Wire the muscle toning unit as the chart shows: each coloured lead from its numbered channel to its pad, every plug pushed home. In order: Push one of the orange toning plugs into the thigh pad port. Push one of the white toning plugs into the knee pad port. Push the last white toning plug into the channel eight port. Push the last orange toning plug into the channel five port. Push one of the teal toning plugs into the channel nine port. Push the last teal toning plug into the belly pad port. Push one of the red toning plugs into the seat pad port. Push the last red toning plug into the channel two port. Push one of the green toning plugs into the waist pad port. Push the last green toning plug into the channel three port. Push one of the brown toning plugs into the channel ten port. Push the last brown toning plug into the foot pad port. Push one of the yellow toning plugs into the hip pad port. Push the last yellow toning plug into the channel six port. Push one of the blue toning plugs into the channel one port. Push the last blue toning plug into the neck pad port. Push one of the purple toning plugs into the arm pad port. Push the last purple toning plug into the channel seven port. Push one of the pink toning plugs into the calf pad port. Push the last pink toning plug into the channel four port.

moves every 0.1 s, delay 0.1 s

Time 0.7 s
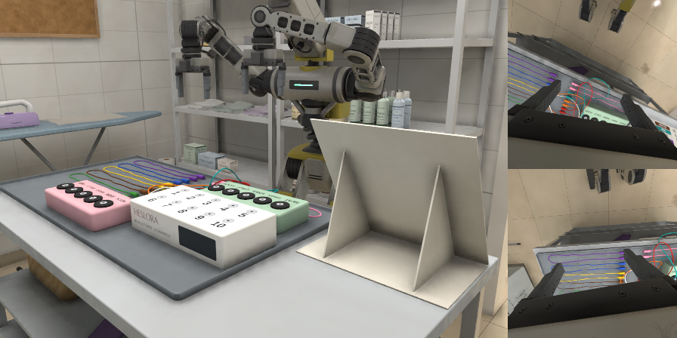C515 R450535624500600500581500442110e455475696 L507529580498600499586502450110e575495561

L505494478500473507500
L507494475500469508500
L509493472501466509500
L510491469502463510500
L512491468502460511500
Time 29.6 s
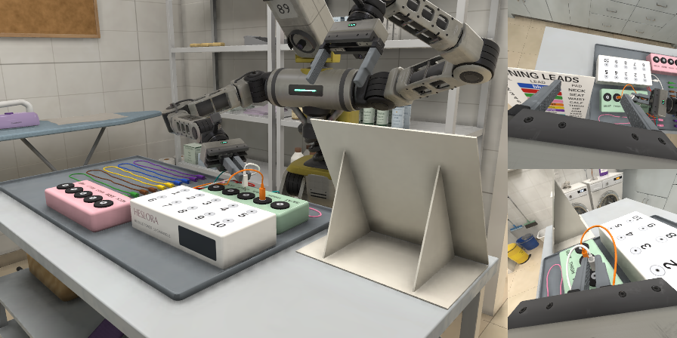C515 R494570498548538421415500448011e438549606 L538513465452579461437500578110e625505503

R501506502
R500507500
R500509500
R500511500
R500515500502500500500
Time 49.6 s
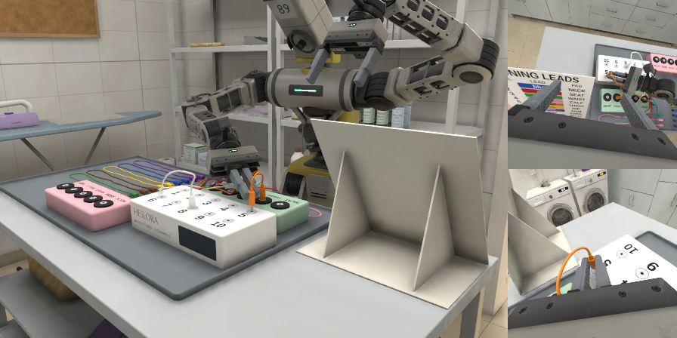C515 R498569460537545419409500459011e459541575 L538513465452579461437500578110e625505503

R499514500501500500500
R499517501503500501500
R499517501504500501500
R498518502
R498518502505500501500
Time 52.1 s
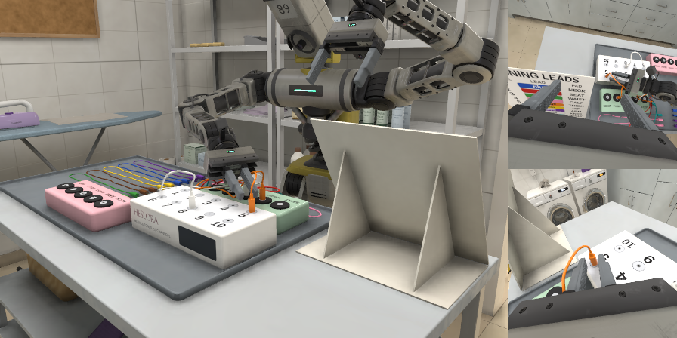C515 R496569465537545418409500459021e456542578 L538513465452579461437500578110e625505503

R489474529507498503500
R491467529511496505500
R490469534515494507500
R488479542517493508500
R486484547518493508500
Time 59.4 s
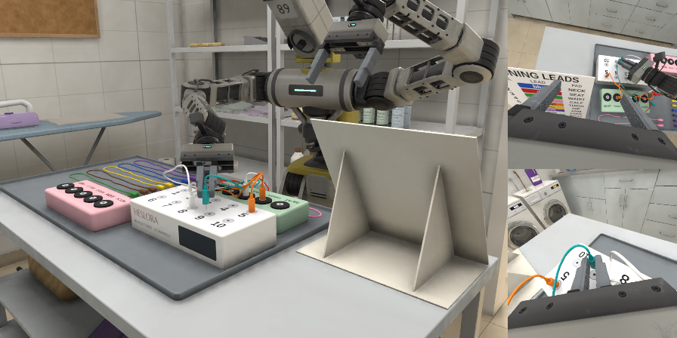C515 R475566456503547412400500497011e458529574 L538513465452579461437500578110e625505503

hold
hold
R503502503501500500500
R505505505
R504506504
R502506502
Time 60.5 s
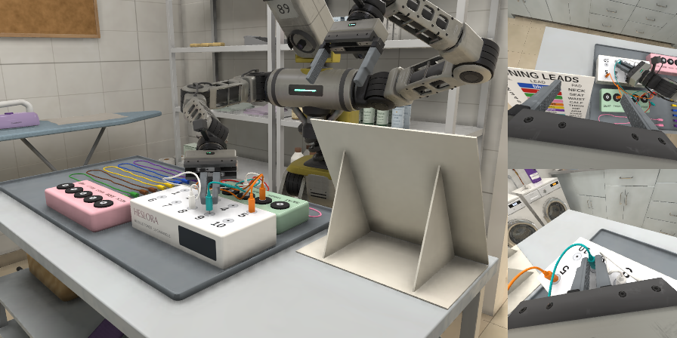C515 R477571458503548412400500497011e457532575 L538513466452579461437500578110e625505503

R498517501503501499500
R498518502504501499500
R498515502504501500500
R499508502503500500500
R500501501501500500500
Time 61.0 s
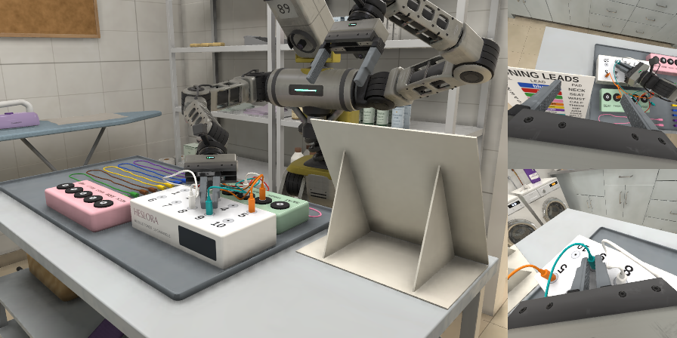C515 R477572457502547412400500498012e458534574 L538513466452579461437500578110e625505503

R501498500
R501496500
hold
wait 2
R500503501500500500500
R499510502501500500500e501500499
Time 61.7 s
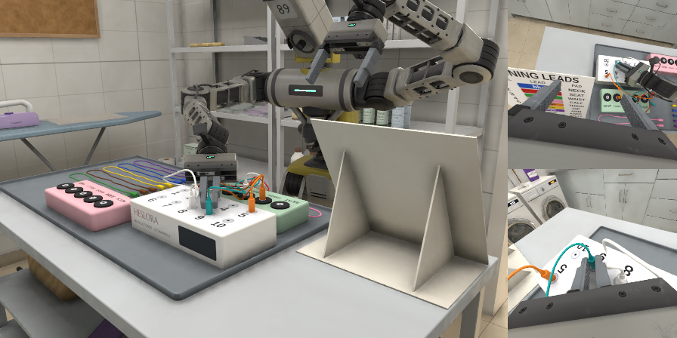C515 R477572457502549413400500498012e458533574 L538513465452579461437500578110e625505503

R498513502502500500500e501502500
R498514503e500502500
R499508502502500500500
R500502501501500500510
R501501500501500500509
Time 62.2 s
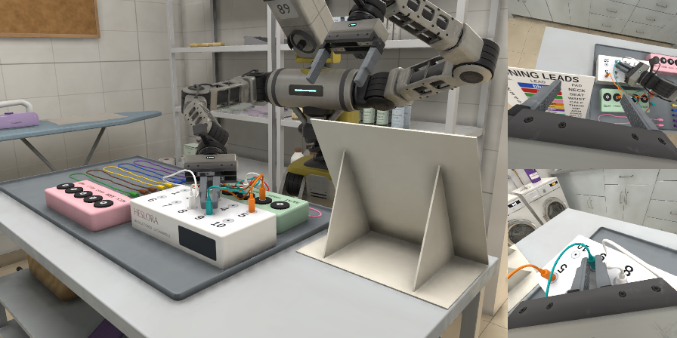C515 R477572457503547412400500497012e457533574 L538513466452579461437500578110e625505503

R500498501
R500494509
R499486518501500500500
R498473523506499500500
R496462525512497501506
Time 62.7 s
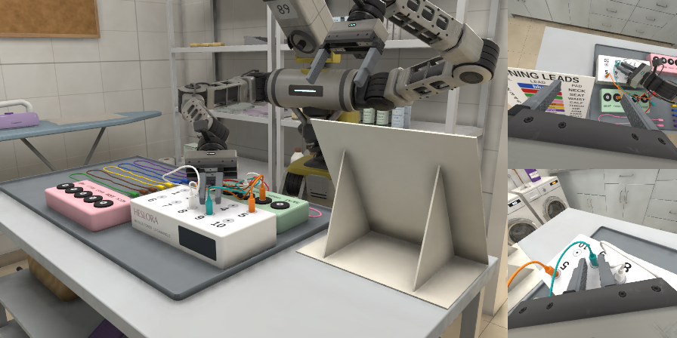C515 R477570461503548413400500497020e454531577 L538513465452579461437500578110e625505503

R495461531517495501500
R495469538521493501500
R494479547522493501500
R493488553522493502500
R491493557522493503500
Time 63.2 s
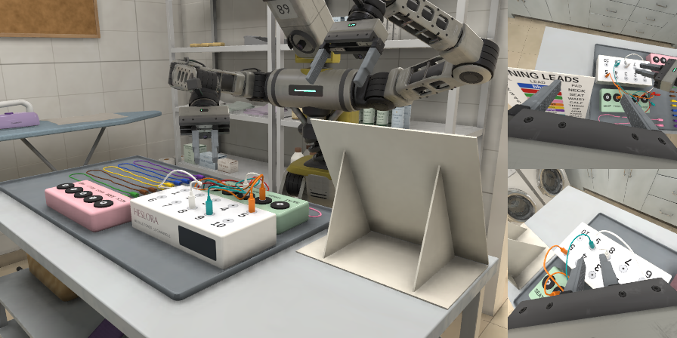C515 R474553479508572431401500489026e447513586 L538513465452579461437500578110e625505503

R490496558522492503500
R491499559522493503500
R491502560523493504500
R490505560523493505500
R490509557522493505500e495491516
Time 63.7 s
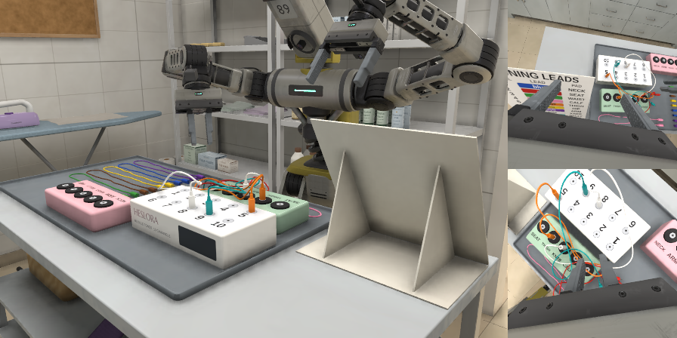C515 R468551509508593464403500476026e441506598 L538513465452579461437500578110e625505503

R492521550522493505500e497496509
R494532542521494506500
R496534528517495505500
R497527514512496504500
R499515505
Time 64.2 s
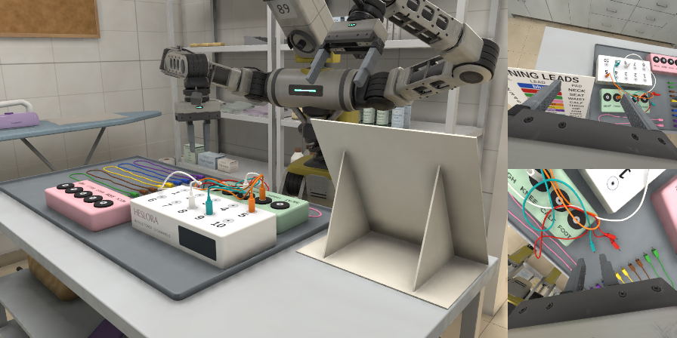C515 R464563533500600499406500466026e440505601 L538513465452579461437500578110e625505503

hold
R500500501501500500500
hold
hold
R500514500505500502500
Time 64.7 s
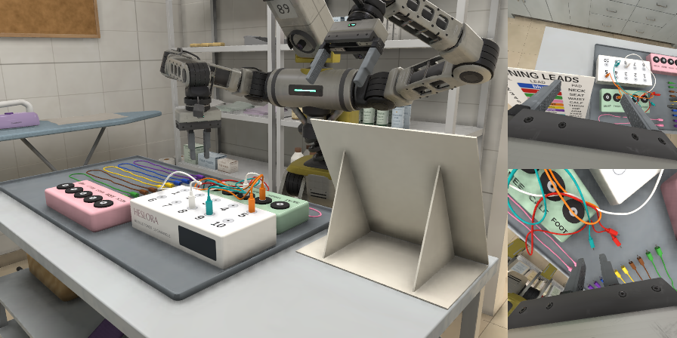C515 R464566534498600505407500464026e440507599 L538513465452579461437500578110e625505503

R501527500511499504500
R501534500514499505500
R501533500514499506500
R500533501513499506500
R500532501512499505500
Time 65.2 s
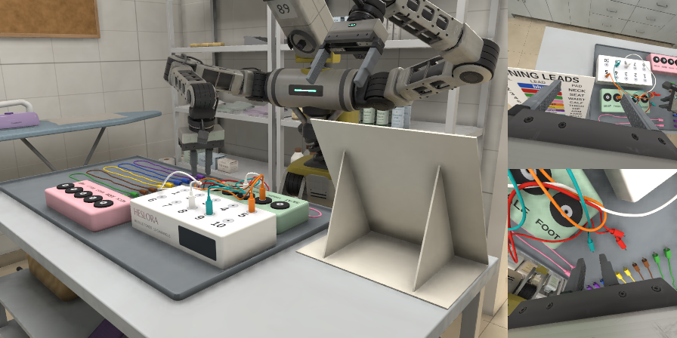C515 R464577535492598521407500463026e445512589 L538513465452579461437500578110e625505503

R500527501508499503500
R501521500
R500513500
R500507500499500500473
R500503500
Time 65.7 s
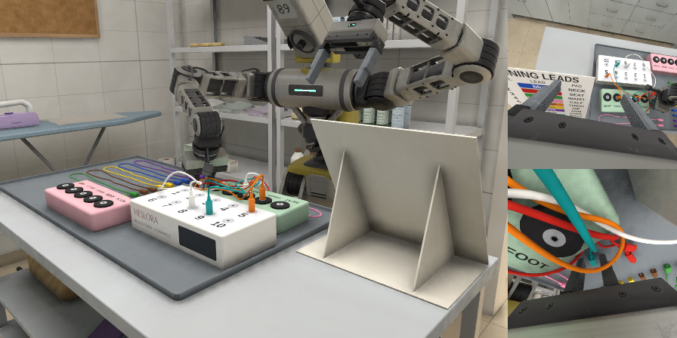C515 R464592535486593534408500462026e450519581 L538513465452579461437500578110e625505503

hold
hold
R499499501
R496495507
R492489513
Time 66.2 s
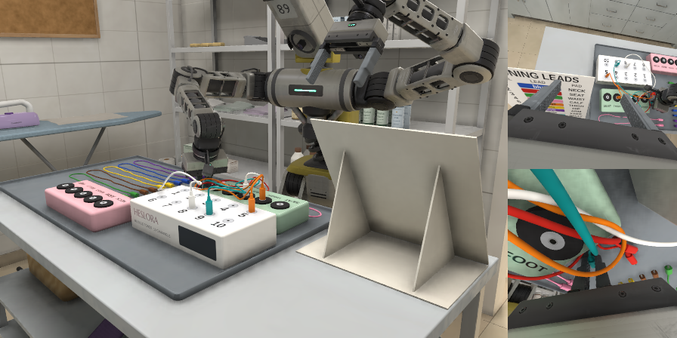C515 R464592535486593534408500462011e450520582 L538513465452579461437500578110e625505503

R486479515495501498500
R483470514490501496500e478478538
R484466508488502495500
R487465500489503496500
R486458495488505496500
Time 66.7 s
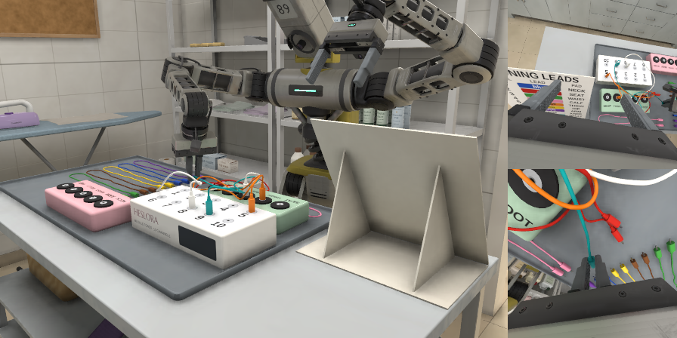C515 R457581541491597523407500463011e441511596 L538513466452579461437500578110e625505503

R482451494486506495500
R478451493484507494500
R472458490483507495500
R464471487483507496500
R456483485483507497500
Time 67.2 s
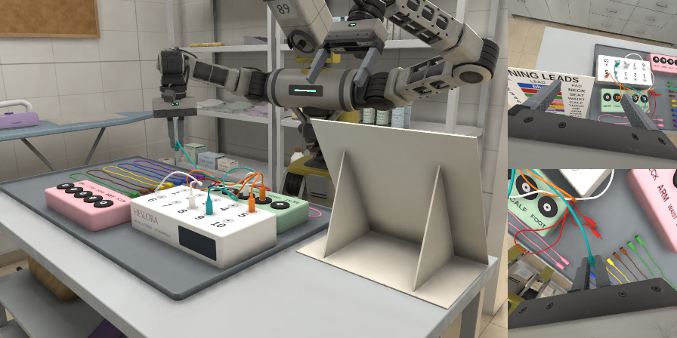C515 R447557537501600497404500474011e436505611 L538513466452579461437500578110e625505503

R451490483483507497500
R449493482482507497500e495509510
R448496482482508498500e496509507
R447499481482508499500
R446502481482507499500
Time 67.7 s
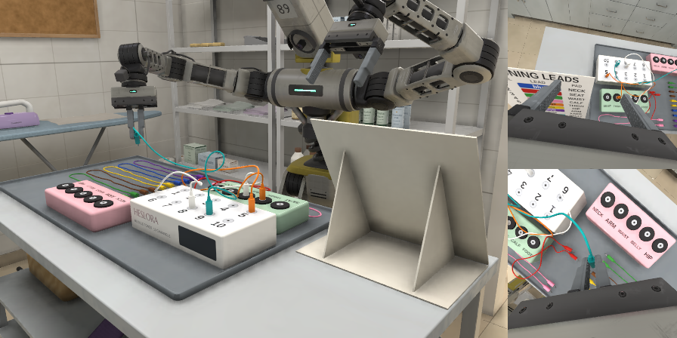C515 R421551528505594465401500486011e433510617 L538513465452579461437500578110e625505503

R447505481482507499500
R449506482482507500500
R451508482482507501500
R455513483482507501500
R462520485482508501500
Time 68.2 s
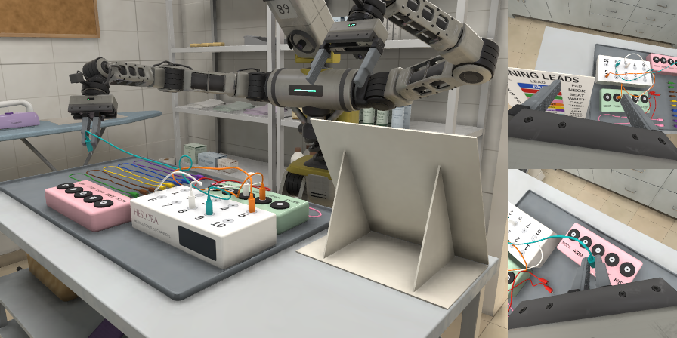C515 R394553518501578437400500499011e432519613 L538513465452579461437500578110e625505503

R476528490483507501500
R489532495485506502500
R497529499490504501500
R500522500
R501512499
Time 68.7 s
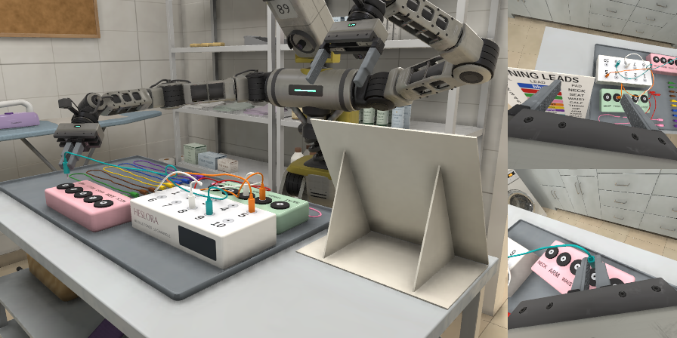C515 R382567514492558419401500510011e432532615 L538513466452579461437500578110e625505503

R501505499500500500500
hold
hold
hold
R504504505501500500500
R507507509
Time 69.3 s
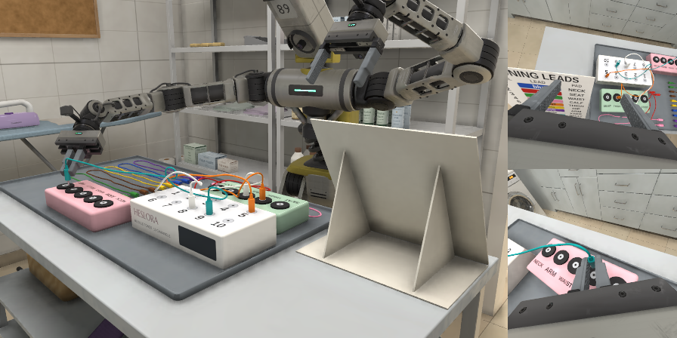C515 R383570514492557419401500510011e432534615 L538513465452579461437500578110e625505503

R506508507501500500500
R502507502
R501507500
R500508500
R500511500
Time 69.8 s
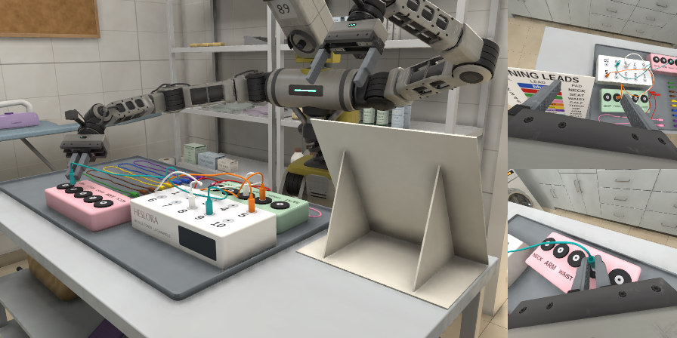C515 R385574516491559419401500510011e431535619 L538513465452579461437500578110e625505503

R500515501501500500500
R500518501503500499500
R500519502504499499500
R500520502
R500517503
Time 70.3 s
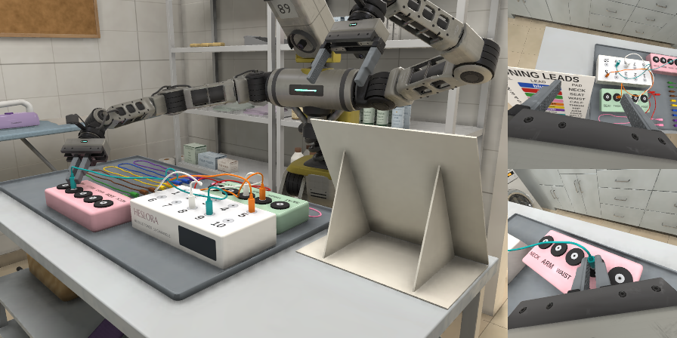C515 R385577516492558419401500510011e432537618 L539513466452579461437500578110e625505503

R500509502503500499500
R500502500502500500500
R500499500501500500500
R500497500
R500496500
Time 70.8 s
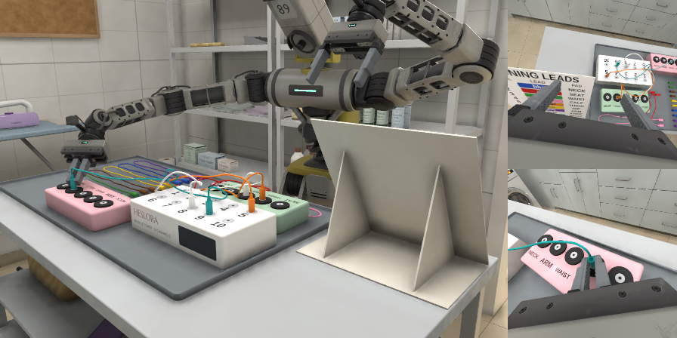C515 R385577516492558419401500510011e431537619 L538514465452579461437500578110e625505503

hold
hold
R500505501500500500500
R501512502501500499500
R501515503503500499500
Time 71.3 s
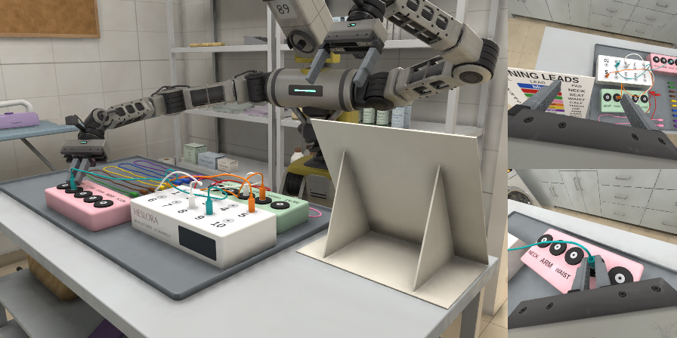C515 R385577516492559420401500510011e431537618 L538513465452579461437500578110e625505503

R501516504
R501510502502500499500
R500503501501500500510
R500502500
R501498499
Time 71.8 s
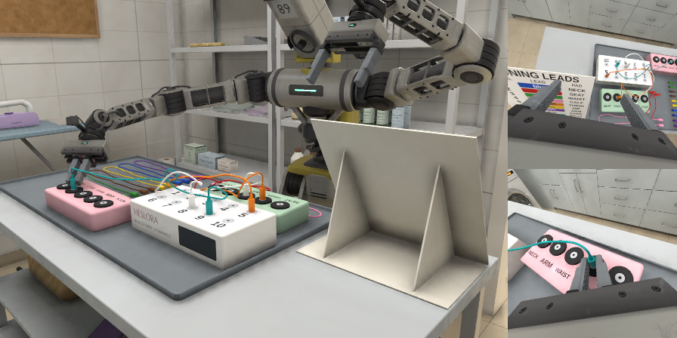C515 R385577516491558419401500511014e431537619 L538513466452579461437500578110e625505503

hold
R500499502
R500494508
R503485514500499500500
R507472516505494499500e497479513
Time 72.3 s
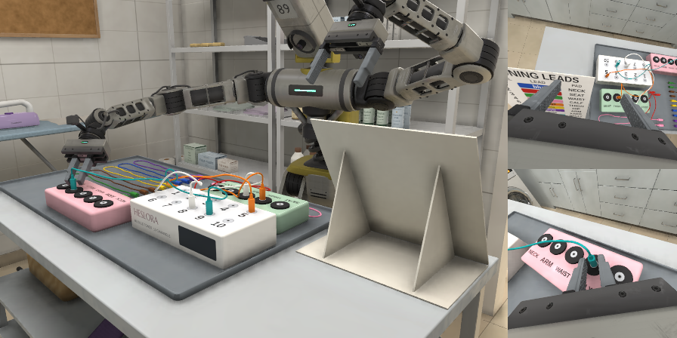C515 R385576517491559420401500511021e431536620 L538513465452579461437500578110e625505503

R513463513510488499506
R521457506515483500500
R530461502518480501500
R540470499519478502500
R548482500520478504500
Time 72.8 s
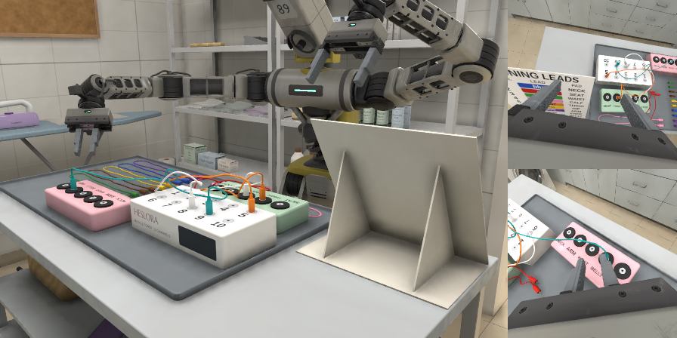C515 R393558523508573432401500488027e431523619 L538513465452579461437500578110e625505503

R553489500519478505500
R555492500519478506500
R557497499518478508500
R558501499517478509500
R557506500516478511500
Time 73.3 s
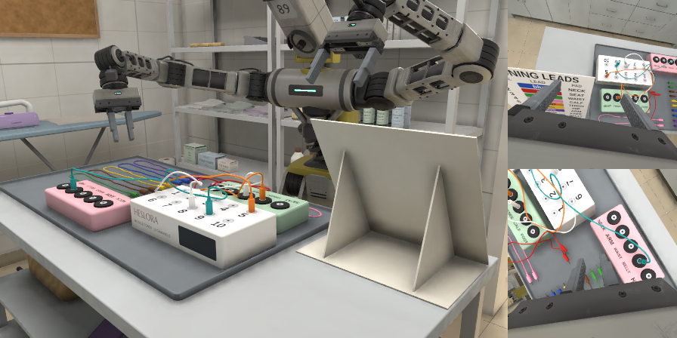C515 R421551523519592467413499450027e435513608 L538513465452579461437500578110e625505503

R554510500515478512500
R548523500514478513500
R538533500513479513500e512498476
R525533500510483511500
R513525500506489508500
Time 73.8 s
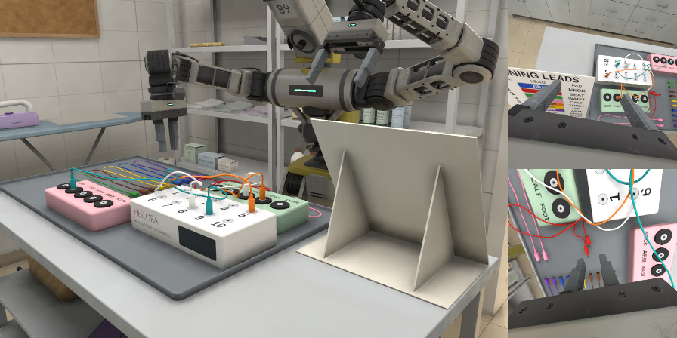C515 R447561524503600497440500420027e441510597 L538513465452579461437500578110e625505503

R505514500503494504500
R501505500
hold
hold
R506503496500501499493
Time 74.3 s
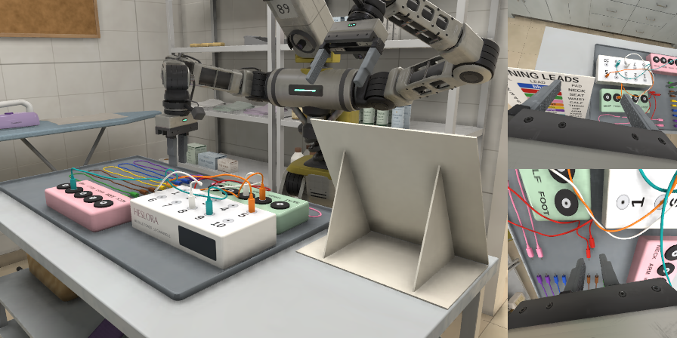C515 R450567524495600503449500414027e442510593 L538513465452579461437500578110e625505503

R512506492
R516512489500502500500
R516517489499503500500
R511525493
R504531498500501500500
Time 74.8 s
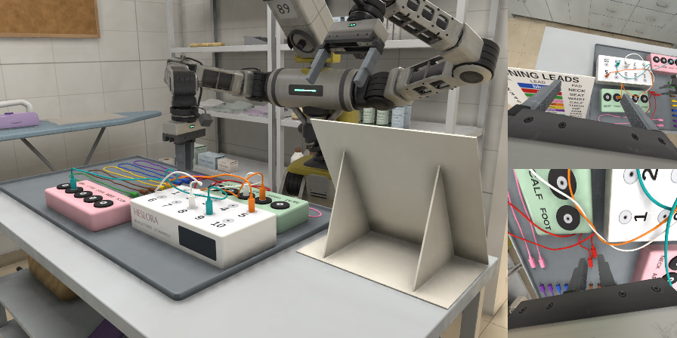C515 R456572520496600503447500416020e445513589 L538513465452579461437500578110e625505503

R500534500
R500533500
R500527500
R500521500
R500515500
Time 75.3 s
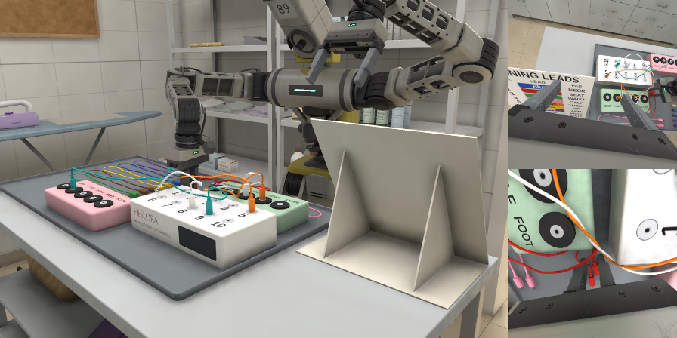C515 R457588519496600503446500416020e445521587 L538513465452579461437500578110e625505503

R499512501
R494506503
R489502507
R487500509
R487500509500500501500
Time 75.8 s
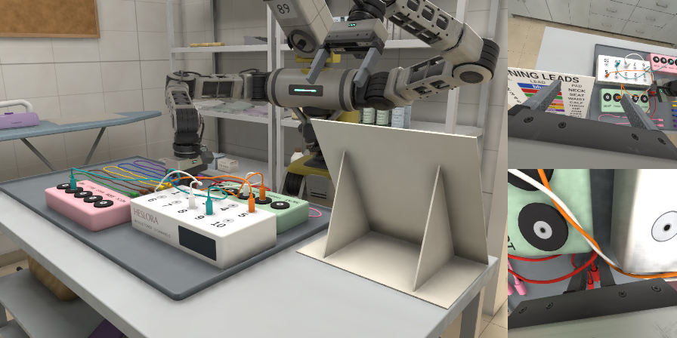C515 R455593521496600503446500416020e444523588 L538513465452579461437500578110e625505503

R492500506504500506500
R497500502508500512500
R500500499510500515500
R500500499510500514500
R500500500506500509500
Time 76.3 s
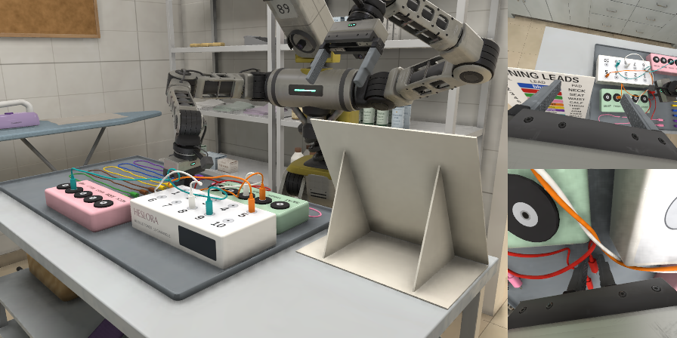C515 R452594523482598512446500416020e447522585 L538513465452579461437500578110e625505503

R500500501502500504480
hold
R500500500
hold
R500499500
R499493501
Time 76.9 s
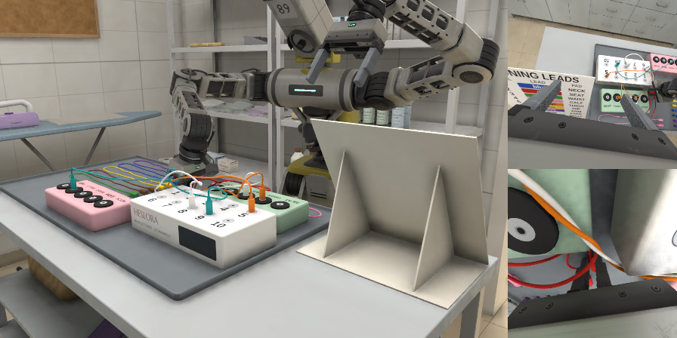C515 R451593523473595517446500416012e450521581 L538513465452579461437500578110e625505503

R497485502500500499500
R495474503497500495500
R495465503494501491500e487481520
R500464500494507491500
R507465495496514494500
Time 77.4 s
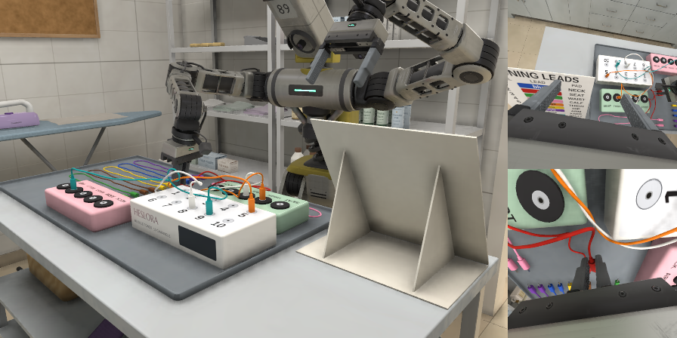C515 R450581524482598512445500417012e446516587 L538513465452579461437500578110e625505503

R511460492495520494500
R514452489493524493500
R518453487491526493500
R523460483489526493500
R530472478487525493500
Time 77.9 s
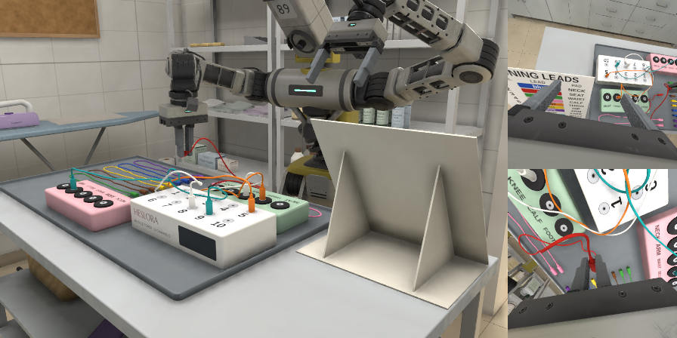C515 R456561520496600505419500441012e447507588 L538513466452579461437500578110e625505503

R535483474486524493500
R539490471484523494500
R541492469481522495500e506491496
R543495468480521497500
R544498467479520498500
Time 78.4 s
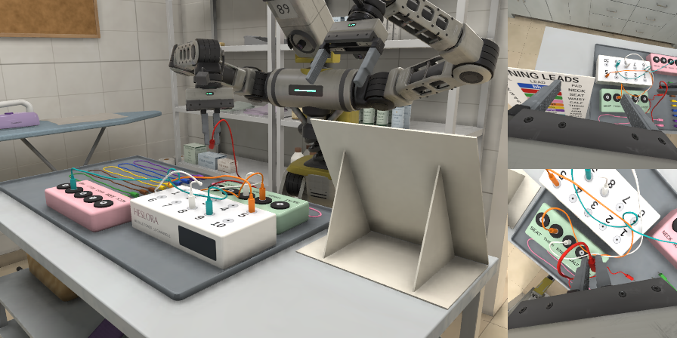C515 R477551505504596473401500485012e450503587 L538513465452579461437500578110e625505503

R544502467477519500500
R543504468476518502500
R542506469475516503500
R540507470475514504500
R536513473474513506500
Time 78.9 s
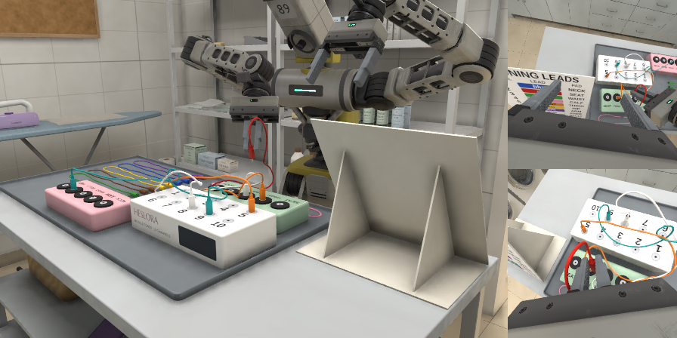C515 R500553488488577437402500518012e460498579 L538513465452579461437500578110e625505503

R531519477474512507500
R520526485475510508500
R508530493478508508500
R502527498485505505500
R501520500493502502500
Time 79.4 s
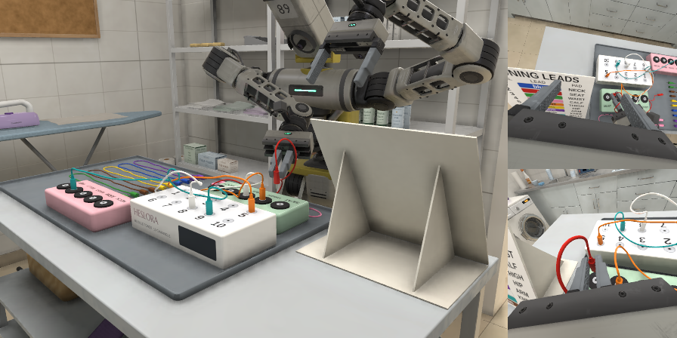C515 R512565480468542415406500535012e478506566 L538513465452579461437500578110e625505503

R500511500
hold
hold
hold
R502503500501500500500
R505506500502500499500
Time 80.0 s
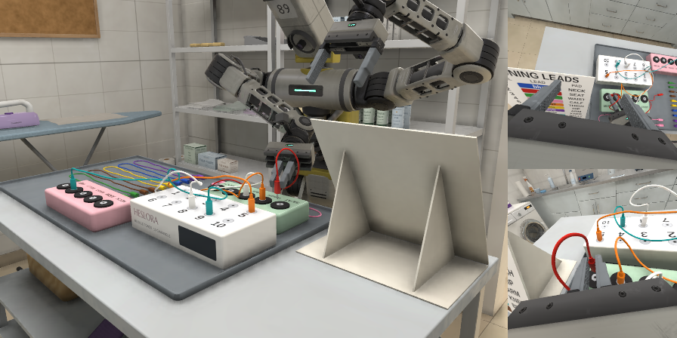C515 R512569480467539414407500536012e479511564 L538513465452579461437500578110e625505503

R504507500
R501506500
R500507500
R500508500
R500510500501500500500
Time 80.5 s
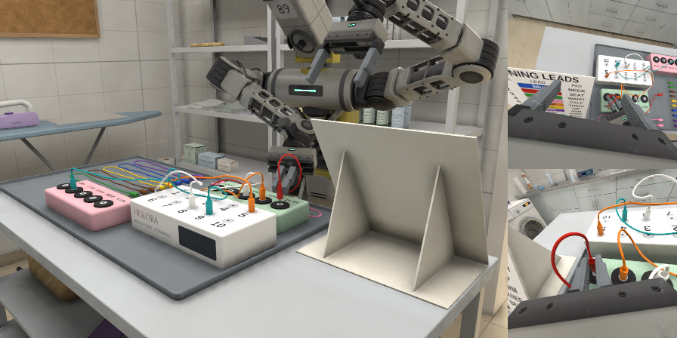C515 R513572480467541415407500536012e480513563 L538513465452579461437500578110e625505503

R500515500
R500516500502500499500
R501514501503500499500
R501515502504499499500e502502499
hold
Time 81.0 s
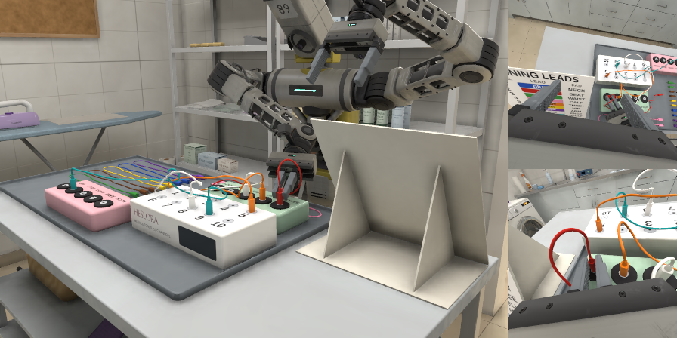C515 R513576480467541415407500536012e481516562 L538513466452579461437500578110e625505503

R501506501502500499500
R500501500501500500500
R500498499
R500497499
hold
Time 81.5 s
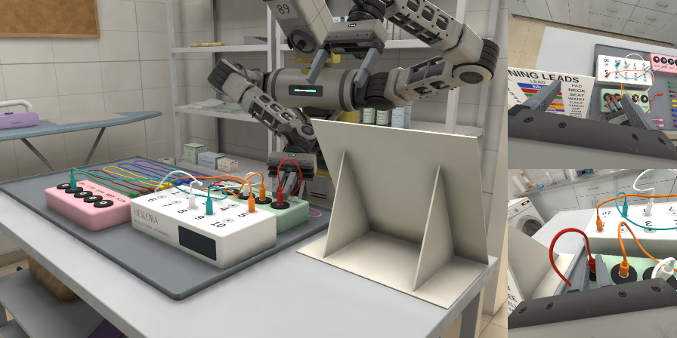C515 R513576480467541415407500536012e481515562 L538514465452579461437500578110e625505503

hold
R500503500500500500500
R501508501501500499500
R501511502
hold
R501507501
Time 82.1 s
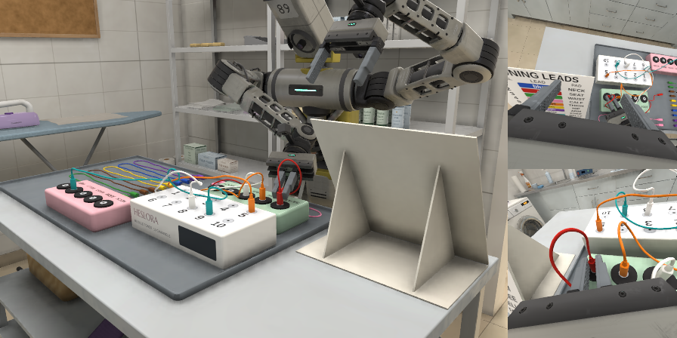C515 R513576480467541415407500536012e481516562 L538513466452579461437500578110e625505503

R500502500501500500510
R500501500501500500508
hold
R500500500
R500499501
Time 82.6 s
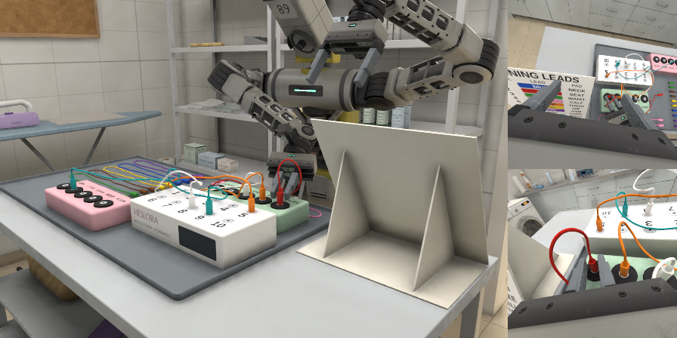C515 R513576480467541415407500536020e481515562 L538513465452579461437500578110e625505503

R503495508
R505489515500501500500
R502478518504506498500e500480504
R497468517508513496506
R489461516512519493500
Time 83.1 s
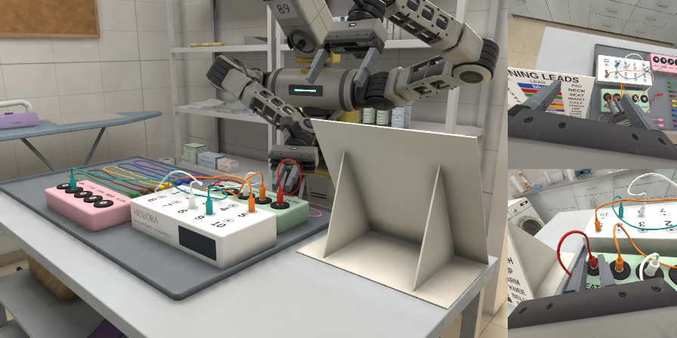C515 R514571485465544417408500539020e480511563 L538513465452579461437500578110e625505503

R482461515514522491500
R474469518515524489500
R468480523514524487500
R463488526512524486500
R460490527511524486500
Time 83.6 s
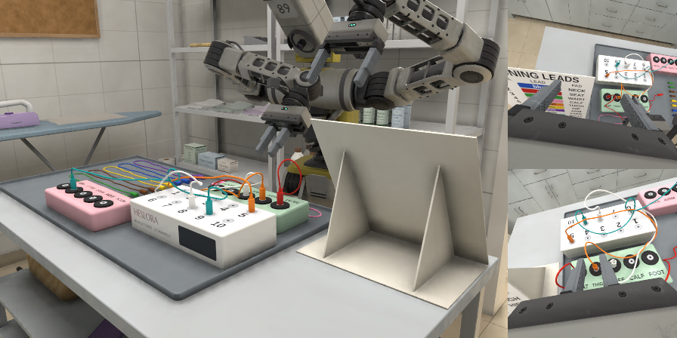C515 R504554495448568448430500571026e477502567 L538513465452579461437500578110e625505503

R459494528510524485500
R457497529509524484500
R456500530507525483500
R456500530505524483500
R456501530504524483500
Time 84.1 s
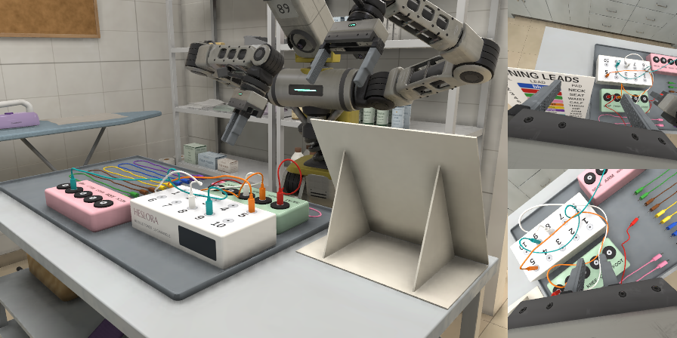C515 R481551509456588484468501595026e462503576 L538513465452579461437500578110e625505503

R456501530503524482500
R456503530501524482500
R457504529499524483500e470509538
R459507529497524483500
R461511527496524483500
